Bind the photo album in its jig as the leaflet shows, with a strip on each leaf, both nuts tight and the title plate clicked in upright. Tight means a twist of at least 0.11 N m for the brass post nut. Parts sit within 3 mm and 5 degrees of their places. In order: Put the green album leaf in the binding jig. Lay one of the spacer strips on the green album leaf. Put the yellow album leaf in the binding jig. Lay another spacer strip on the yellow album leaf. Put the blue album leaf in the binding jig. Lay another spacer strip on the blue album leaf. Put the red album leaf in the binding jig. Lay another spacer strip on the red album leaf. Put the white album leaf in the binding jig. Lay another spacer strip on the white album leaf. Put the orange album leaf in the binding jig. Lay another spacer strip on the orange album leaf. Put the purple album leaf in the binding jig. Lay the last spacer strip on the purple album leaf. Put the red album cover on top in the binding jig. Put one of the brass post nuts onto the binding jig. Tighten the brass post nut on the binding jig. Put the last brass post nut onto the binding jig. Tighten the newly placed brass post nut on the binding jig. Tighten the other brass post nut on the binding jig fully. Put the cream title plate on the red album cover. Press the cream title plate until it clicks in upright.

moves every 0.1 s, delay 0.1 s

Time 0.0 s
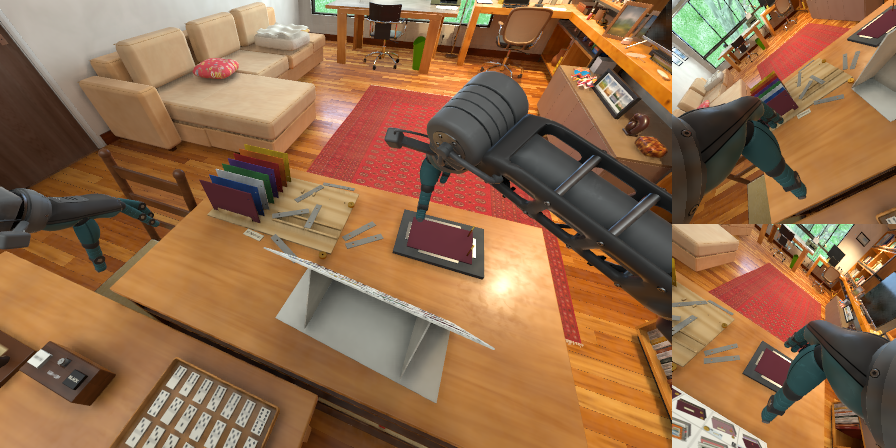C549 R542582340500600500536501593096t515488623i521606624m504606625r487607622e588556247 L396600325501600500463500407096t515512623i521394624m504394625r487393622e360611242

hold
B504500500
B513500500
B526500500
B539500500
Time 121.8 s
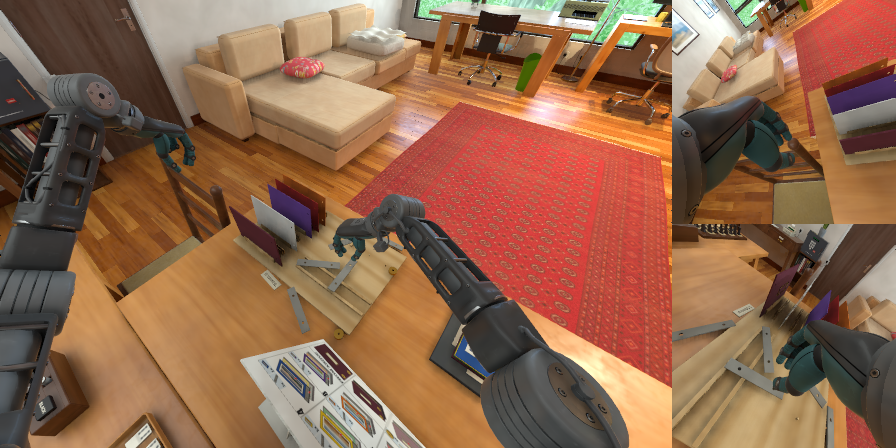C548 R508645349494599491416500555021t515529624i524565626m506565625r490541566e559590258 L402598386500600494464495407020t515471624i524436625m506435625r490460566e385590289

hold
R498503497
R496507493500500501500
R494514488500500502500e515506497
R492519485499500502500
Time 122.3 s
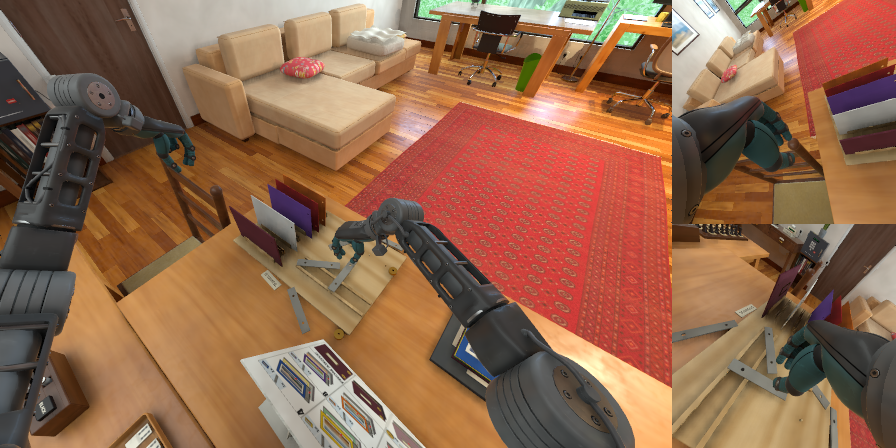C548 R507647347494599491416500555021t515529624i524565626m506565625r490541566e561591257 L402598386500600494464495407020t515471624i524436625m506435625r490460566e385590289

R493521486
R494520489499499501500
R497514494500499501500
R498508498
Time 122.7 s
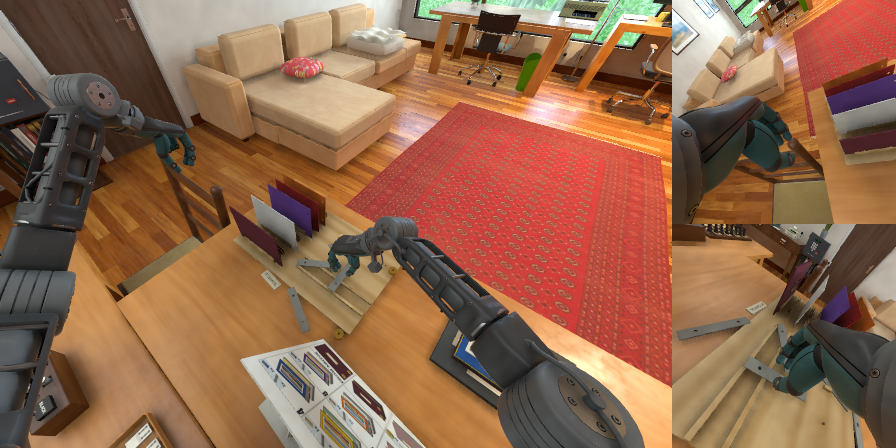C548 R504655342492599490416499554021t515529624i524565626m506565625r490541566e566595256 L402598386500600494464495407020t515471624i524436625m506435625r490460566e385590289

R500503500
R500501500
hold
hold
hold
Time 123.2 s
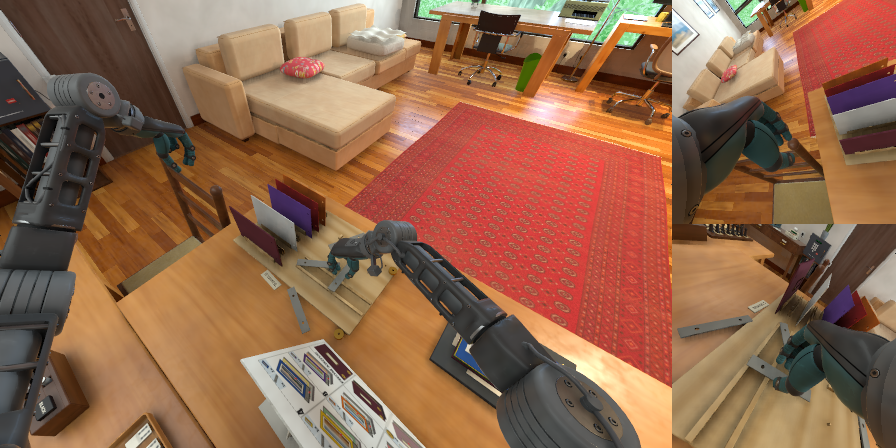C548 R504656341492599490416498554021t515529624i524565626m506565625r490541566e566596255 L402598386500600494464495407020t515471624i524436625m506435625r490460566e385590289

R500501500
R500502500
R499503500499501499500
R499504500
R499505500
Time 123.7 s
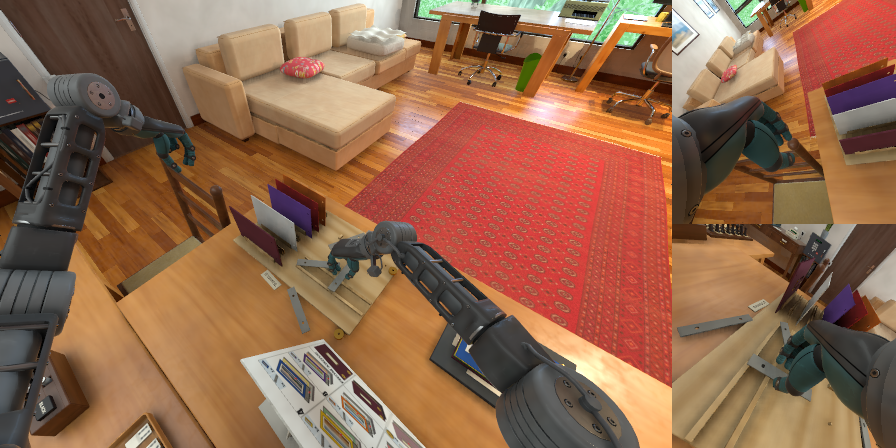C548 R504657341492599490416499554021t515529624i524565626m506565625r490541566e565596255 L402598386500600494464495407020t515471624i524436625m506435625r490460566e385590289

R500506500
R500505499
R500505499
R500505499
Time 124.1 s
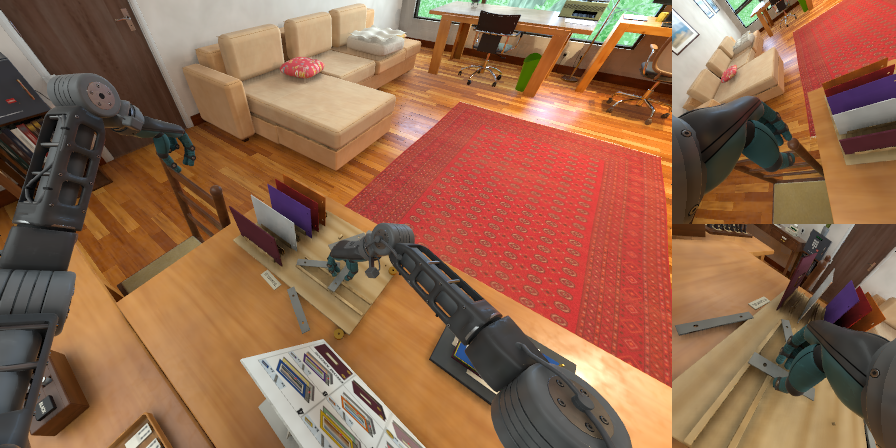C548 R504659341492599489416500555021t515529624i524565626m506565625r490541566e564597255 L402598386500600494464495407020t515471624i524436625m506435625r490460566e385590289

R500505500
R500500500
hold
R501500499
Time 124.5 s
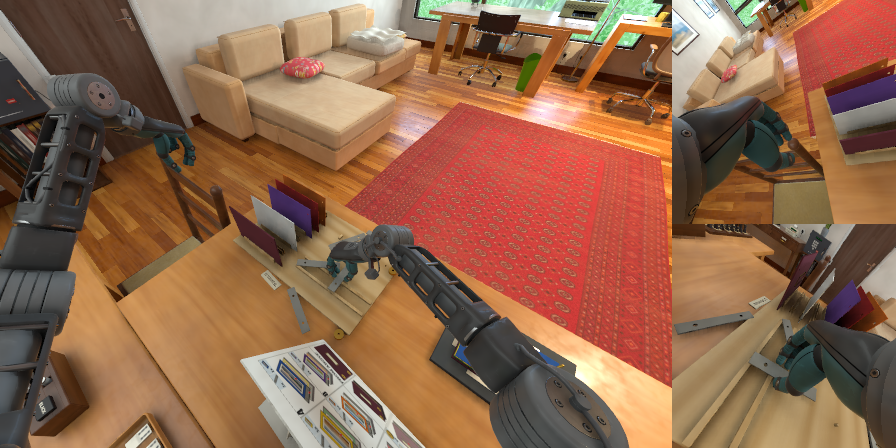C548 R503660341492599489416499555021t515529624i524564625m506565625r490541566e564597255 L402598386500600494464495407020t515471624i524436625m506435625r490460566e385590289

hold
hold
hold
Rt500506500i500494500m500495500
hold
